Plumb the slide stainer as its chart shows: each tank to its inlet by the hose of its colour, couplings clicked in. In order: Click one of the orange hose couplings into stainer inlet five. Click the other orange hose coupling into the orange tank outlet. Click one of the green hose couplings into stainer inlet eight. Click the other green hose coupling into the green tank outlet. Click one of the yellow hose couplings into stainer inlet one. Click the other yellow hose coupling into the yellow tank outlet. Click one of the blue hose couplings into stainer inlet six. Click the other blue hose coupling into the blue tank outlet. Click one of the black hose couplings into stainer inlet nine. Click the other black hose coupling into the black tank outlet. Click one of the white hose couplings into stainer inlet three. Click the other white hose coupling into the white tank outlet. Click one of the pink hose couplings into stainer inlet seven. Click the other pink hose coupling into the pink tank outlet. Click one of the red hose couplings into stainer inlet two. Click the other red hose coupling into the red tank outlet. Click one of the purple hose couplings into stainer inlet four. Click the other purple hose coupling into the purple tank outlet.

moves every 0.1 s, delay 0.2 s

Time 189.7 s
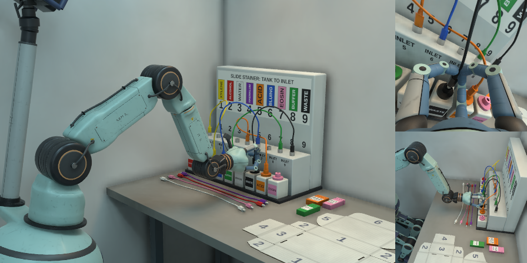C512 R555617688577500564564502423001t500486633i506502633m496504633e472543621

R500508500496500505500
R500509500492500509500t500519485
R499512500490500511500
R498516499489500512500
R498522499491500511500
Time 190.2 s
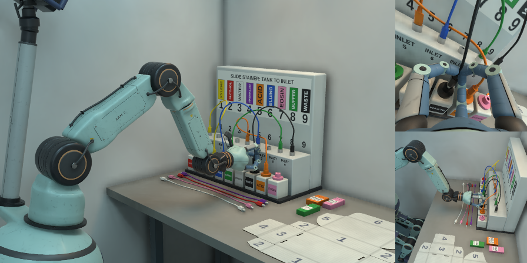C512 R555617689577510564564503423000t500487632i506502633m497504633e470538619

R499528499493500508500i474487473m522485474
R499529499494500506500
hold
hold
hold
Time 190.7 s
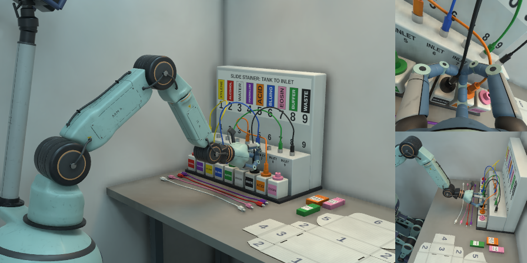C512 R555619689574525562563503423001t500487632i509501632m500504632e468535618

R499513499
R499503499
R500502499
R500503499
hold
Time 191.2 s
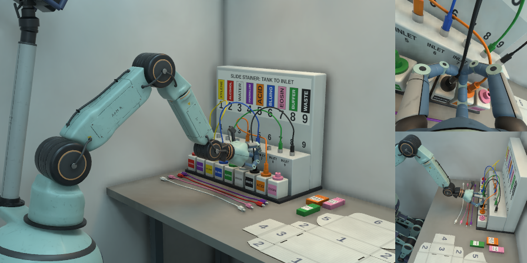C512 R555618689574527562563503423001t500487632i509501632m500504632e467533617

hold
hold
hold
hold
R500505499
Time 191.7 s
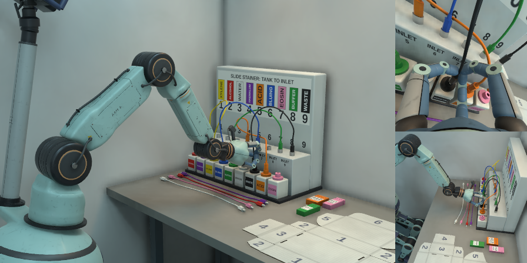C512 R555618689574527562563502423001t500487632i509501632m500503632e467533617

hold
hold
hold
hold
hold
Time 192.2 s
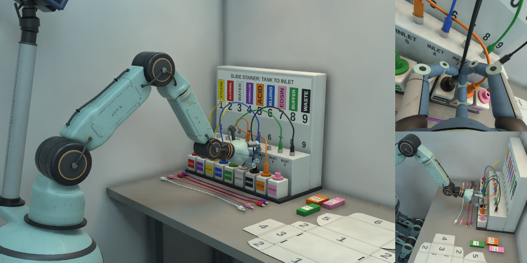C512 R555618689574527562563502423001t500487631i508500632m500503632e467533617

hold
hold
hold
hold
hold
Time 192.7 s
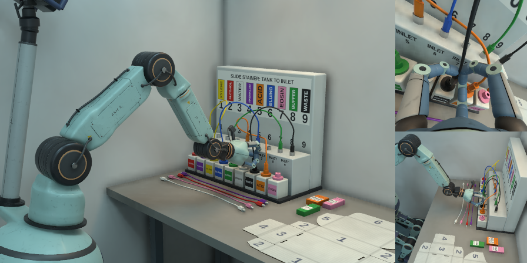C512 R555618689574527562563502423001t500487631i509500632m500504631e467533617

hold
hold
hold
hold
hold
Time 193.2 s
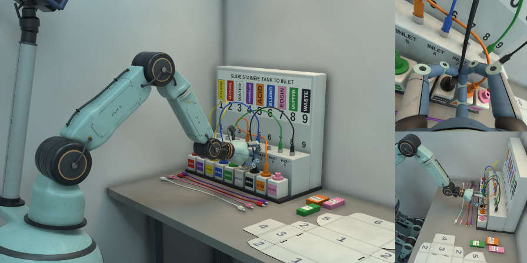C512 R555618689574527562563502423001t500487631i508500632m500504632e467533617

hold
hold
hold
hold
hold
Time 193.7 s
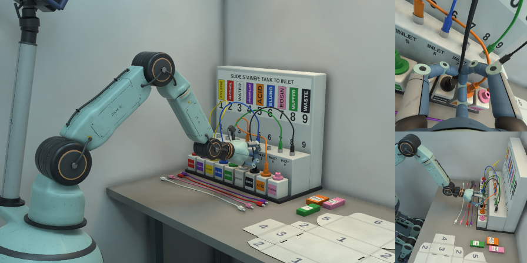C512 R555618689574527562563502423001t500487631i509500632m500504632e467533617

Rt500518487
Rm519485476
hold
hold
hold
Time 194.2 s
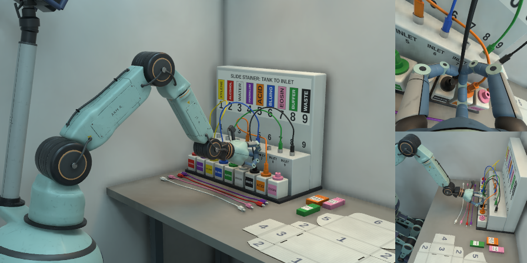C512 R555618689574527562563502423001t500488631i509500632m500504631e467533617

hold
hold
hold
hold
hold
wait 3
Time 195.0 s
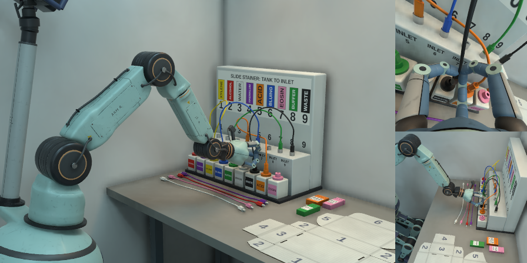C512 R555618689574527562563502423000t500488631i509500632m500504631e467533617

R501501500
R501496500
R501492500
R500490500t500513491i475492480m517488481
R500493500t500510494i479494486m513491487
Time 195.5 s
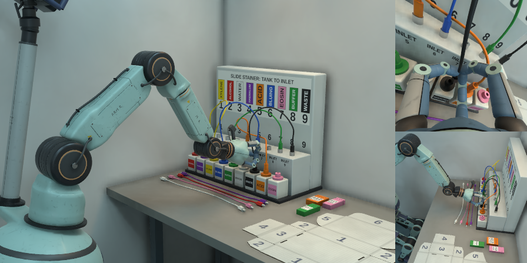C512 R555616689574528561563502423000t500489630i508499632m499503631e466531616

R500497500t500507496i483496490m509493491
hold
hold
hold
hold
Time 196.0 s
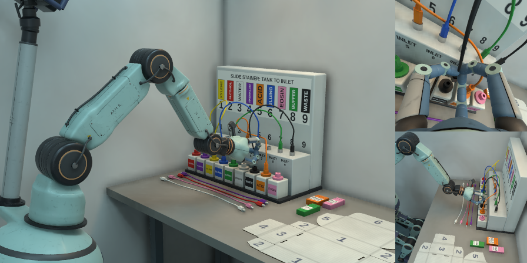C512 R555614688574527561563502423000t500489632i508499633m499503632e465530616

hold
hold
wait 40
R500500500501500503500
R500500500502501506500
R500500500502502509500
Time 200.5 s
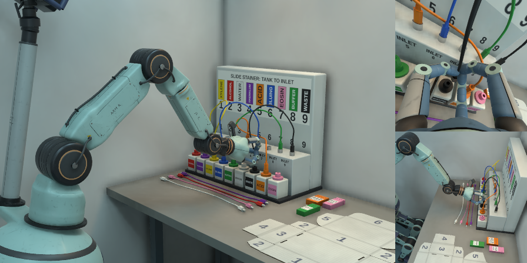C512 R555614689574528561563503423000t500489632i508499633m499503632e465530616

R500500500502503510500
R500500500502503510500
R500500501502503510500
R500500500501502509500
R500500500501502507500
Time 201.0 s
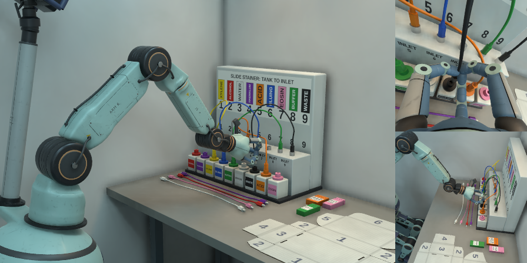C512 R555615689571538559558518420000t500489632i508499633m499503632e464528614

hold
hold
R500500500500500501500
hold
R500500500500500500500
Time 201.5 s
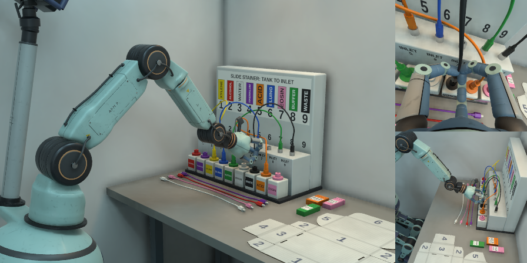C512 R555615689569543559555522419000t500489632i508499633m499503632e463527614

hold
hold
hold
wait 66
R501504499
R502507499501500499500
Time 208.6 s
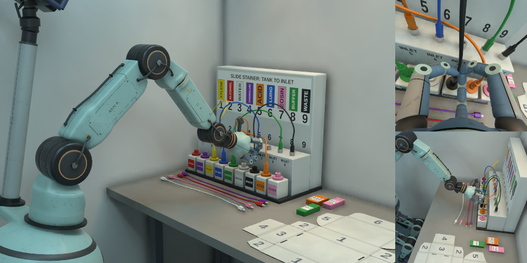C512 R555615689569543559555522419000t500489632i508499633m499503632e463527614

R503507500
R502506501
R501505501
R500505500
R500507499
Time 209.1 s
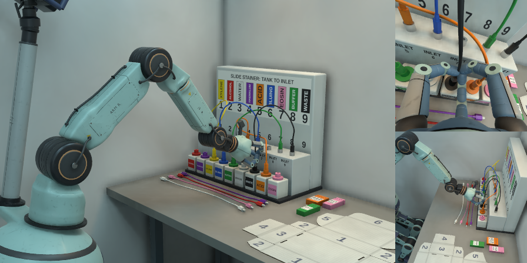C512 R556618689569541559555522420000t500489631i508499633m499503632e465529615

R499509499t500510494i480494486m512491488
R499509500t500512492i478493483m514490485
Rt500513491i476492480m517489482
Rt500515489i474491477m518488479
Rt500517487i472490474m520487476
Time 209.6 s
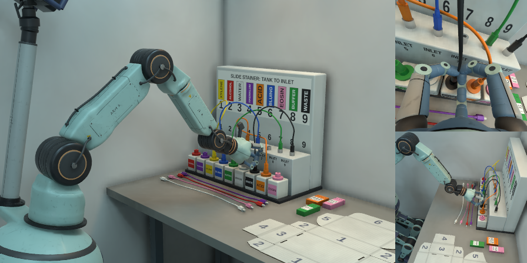C512 R555620688569541559555523420000t500489631i508499633m499502632e466530615

Ri472490473m521486475
hold
R500504500
R500507500
R500511500
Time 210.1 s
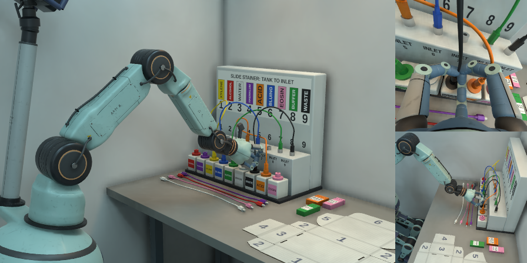C512 R556620689569541559555523420000t500489631i508499633m499502632e466531616

R500517499
R500522499
R499524499
hold
hold
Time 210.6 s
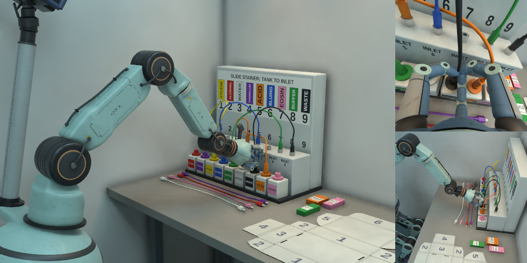C512 R556621689570539560555524420000t500488631i508498632m499502631e467532616

R499513500
R499504500
R499499500
R499496499
R500496499
Rt500517487
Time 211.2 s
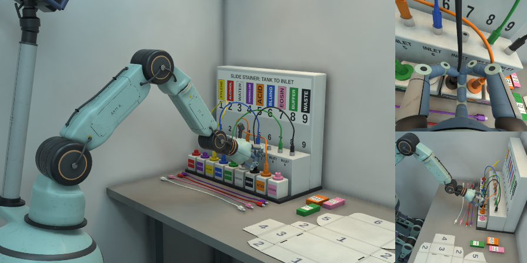C512 R555620689569542559555523419000t500489631i508498632m499502632e466530615

hold
hold
R500501500
R499505500i473488473
R499504499t500512491i480492482m514490483
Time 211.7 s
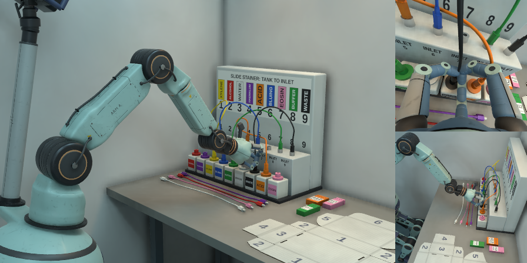C512 R556620689569541559555522420000t500489631i508499632m499502632e466531616

R500502499t500502498i495501494m499499495
R500500500t500495501i507507499m488505500
R500498500t500494502i509508500m486506501
R499497499t500493503i509509501m486506503
R499496499t500495501i504506501m488504503
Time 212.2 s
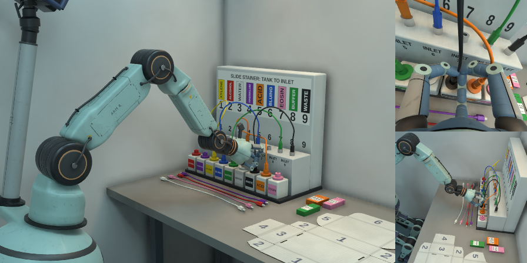C512 R556620689569542559555522420004t500487631i510502631m494505630e466531616

R496494497i500503501m492503502
R492492493501500499500t500497500m498501501
R485492486t500501500m502499500
R481491480499500501500t500495500i505503500m498502500
R479498472495500502500
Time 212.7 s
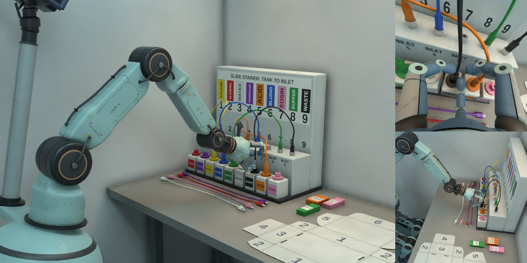C512 R552617685570540559555522420022t500481633i515509633m482510633e463527613

R480507465490500503500i505503500
R486515465483498502500
R491519468478495502500
R493519474476492501500
R495516478476490501500
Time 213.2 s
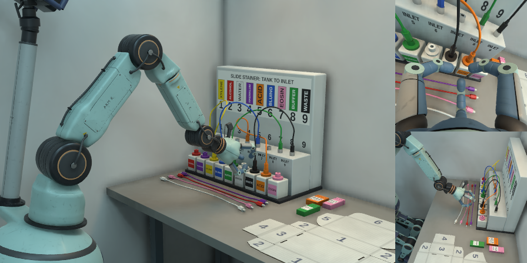C512 R543621670567553552557508418032t500476633i520512633m479512633e458518607

R496513481477488502500
R496512483477487502500
R497511484478486503500
R498510485480486503500
R498509486482486503500
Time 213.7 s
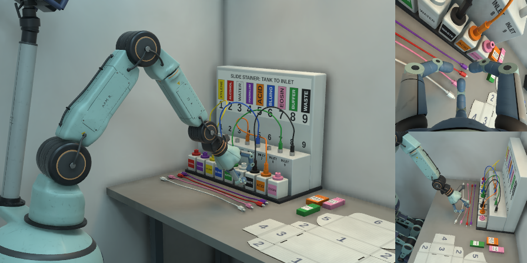C512 R540630658554576535575475438032t500476633i521512633m479512633e458517605

R498507490485487504500
R498507491487488505500
R499508490486485505500
R498509488483481507500
R498510487482478509500
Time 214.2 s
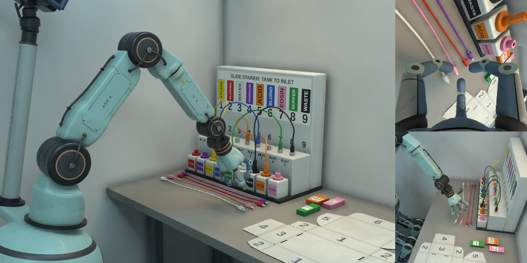C512 R538635651541588523589467469032t500476633i521512633m479512633e460519604

R499512488482476511500
R499513491485475512500
R499514493487475513500
R500514495489477512500
R501512498492480511500
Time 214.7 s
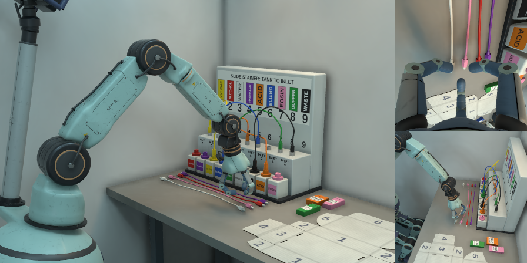C512 R537641645514599508597485519032t500476633i521512633m479512633e468527607

R501509500495485508500
R500506500497490505500
R500503500499495503500
R500501500500498501500
hold
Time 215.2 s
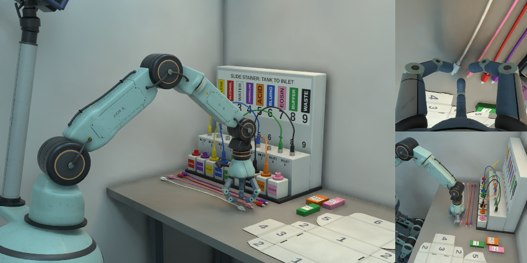C512 R537646644500600500590500544032t500476633i521512633m479512633e474535610

R500500500
hold
R499503501499499500500
R498508503499498500500
R497512504500497500500
R498513504
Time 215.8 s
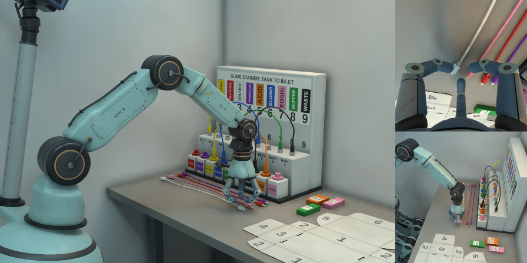C512 R536647645500600499589501546032t500476633i521512633m479512633e474536610

R498513503500499500500t500511500i491494500m510494500
R499512502t500504499i497498498m504498498
R499508501t500505500i496498500m504498500
Rt500503500i495498500m504497500
R500502500t500502501i497498501m503498501
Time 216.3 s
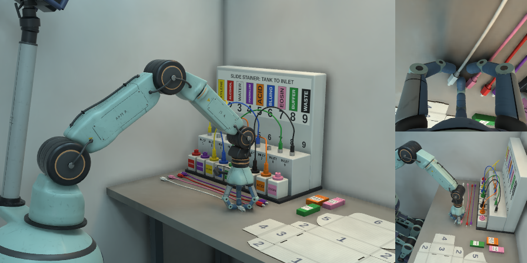C512 R535653646500600500588500548020t500482632i516509632m485509632e476539612

Rt500503500i496498500m504497500
Rt500498500i496497500m499501500
Ri496498500
Ri496498500
Ri496498501
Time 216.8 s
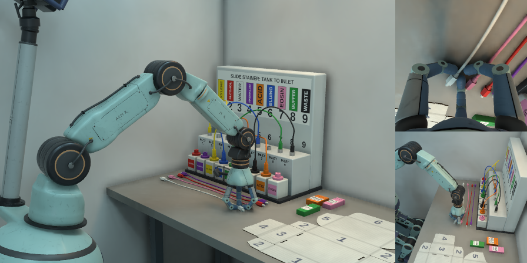C512 R535653646500600500588500548013t500483632i510506632m487508632e476539612

hold
Ri496498501
Ri496498501
Ri496498501
Ri496498501
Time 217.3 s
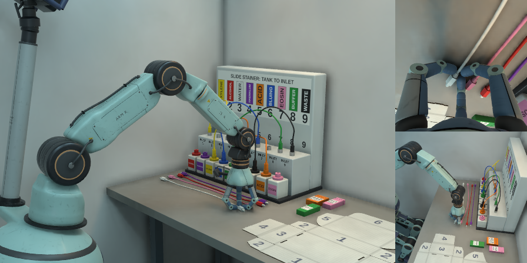C512 R535653646500600500588500548010t500482632i505503632m486508632e476539612

Rt500501500i500499500
Rt500504499i497498497m505497498
Rt500508496i493496493m509495494
Rt500509496i491494492m510493493
Rt500508496m508494494
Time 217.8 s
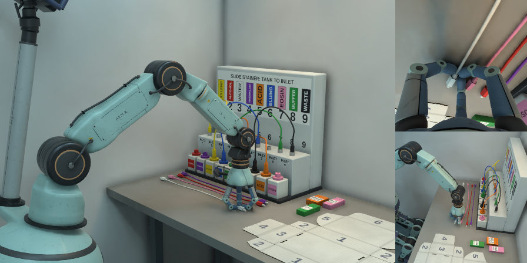C512 R535654646500600500588500548005t500484631i502502631m489508631e476539612

Ri491494493
Rm506495496
hold
hold
R499494500501501499500t500511493i486492487m511492491
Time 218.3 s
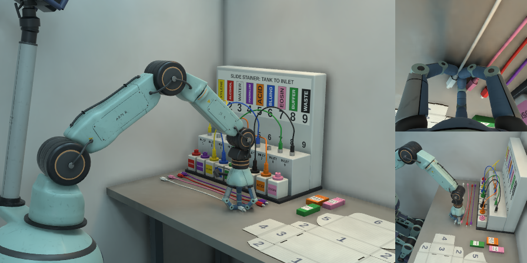C512 R535654646500600500588500548003t500485631i502501631m491507630e476539612

R499485499503504497500t500514491i484490484m513491488
R499472497506507494500t500513492i485491486m512492490
R497463494507509493500t500510494i488492489m509493493
R494455488508512492500
R492451481509515491500
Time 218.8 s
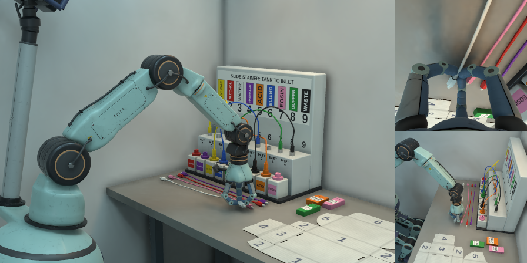C512 R535643645508599507592490539002t500486631i502502631m492507630e470529608

R489453474509516491500i487492489
R487456469509517491500
R486459466509517490500
R485458465509518489500t500511494i486492488m510492492
R485459466509518489500t500512492i485491486m512491490
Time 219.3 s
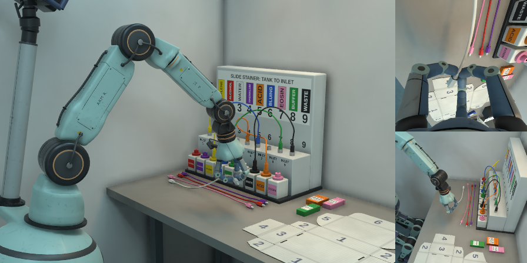C512 R530620633527595517595471511002t500485632i502502631m492507630e447507593

R485461467509517488500t500514491i483490484m513490488
R486462467509517487500i482489483m514490487
R485462468510516487500t500515491
R484461473510514486500
R483462483510512486500
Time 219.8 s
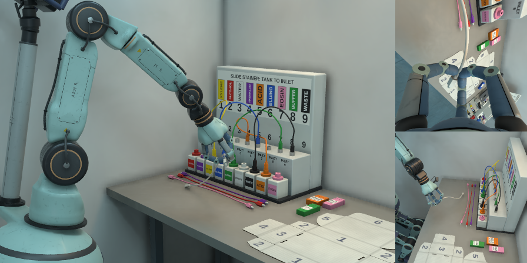C512 R522598615554581521583451473002t500486632i502501631m492506630e417497580

R483473509512506489500t500513491i483490484m513490488
R485487537513499493500t500512492i485490486m511491490
R488499555513496496500i484490485m512491489
R489504564514496498500t500514490i482489483m514490487
R489507568513496499500t500515490i481488482m515489486
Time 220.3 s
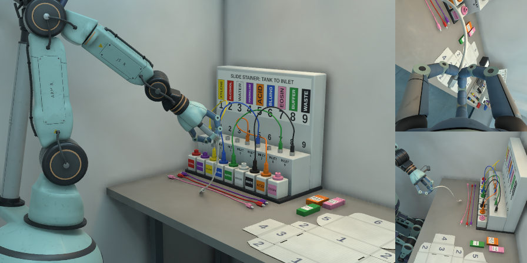C512 R514584622571562532569446452002t500486632i502502632m492507631e404496572

R489507569513497500500
R488507569513497500500
R488507568513497500500
R489507569513499500500
R489508568513500500500
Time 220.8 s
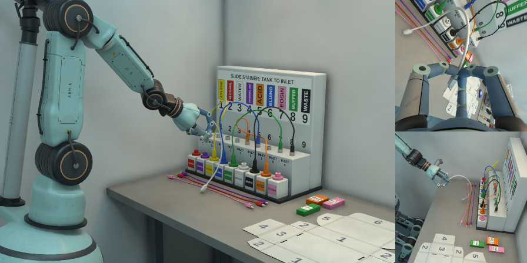C512 R509587655571553547570457444001t500486632i502502632m492507631e421497580

R489508566513500500500
R490508564513501499500
R490508564513502499500
R490509564514503499500
R489509563515504498500
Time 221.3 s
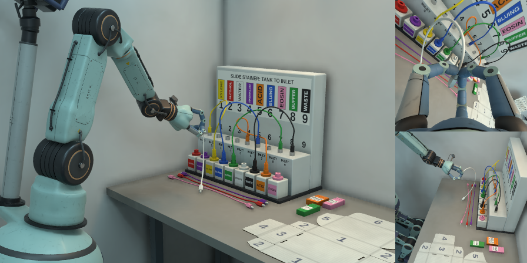C512 R504591690572541556568471433001t500486632i502502632m492507631e433505602

R489509562515505498500
R490509560515505498500
R491508556515505497500
R493507545513504497500
R494506535511504498500
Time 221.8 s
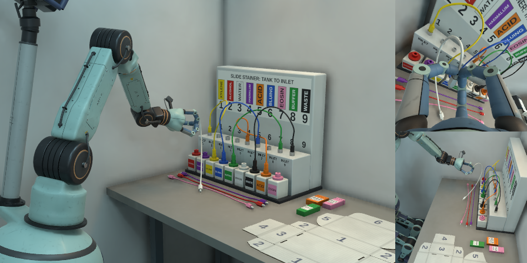C512 R499594723579523557561489421001t500486632i502502632m492507631e436521628

R496504523508503499500
R497503515505501499500t500514491i483489484m513490488
R499501507t500511493i486491488m510492491
hold
hold
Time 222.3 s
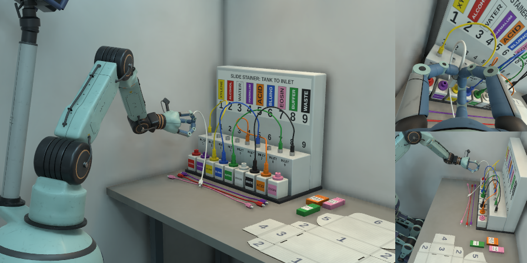C512 R497596737582512555556499417001t500486632i502502632m492507631e435531638

hold
R507501502
R516501504
R528502505
R536503507
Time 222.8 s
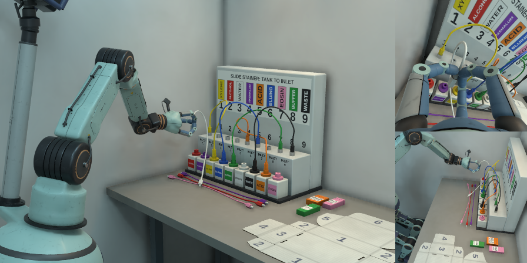C512 R502596738582512556556499417001t500486633i502502632m492507631e436532639

R540503508
R540502508501500500500t500512492i485491486m511492490
R537502507t500513491i483490484m512491488
R534502506t500515490i482489482m514490487
R532503506t500514491i482489484m513490488
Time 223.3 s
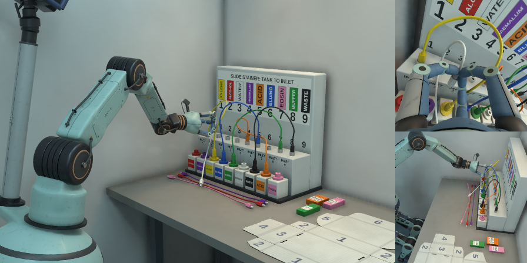C512 R522597742582512555556500417001t500486632i502502632m492507631e445540641

R528503505t500511493i486491488m510492491
R521501504
R515501503i485491487
R507500502
hold
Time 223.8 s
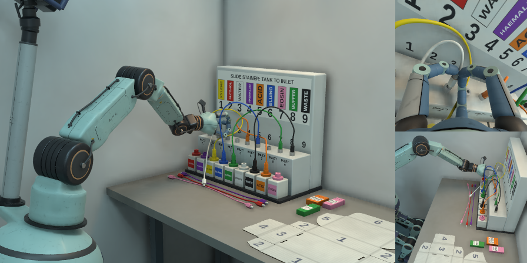C512 R534598744582512556556500417001t500486633i502502632m492507631e451546642

hold
hold
R499503499503500501500t500514490i482489483m513490487
R498505498506501503500t500515490i482489482m514490487
R500505499505501502500
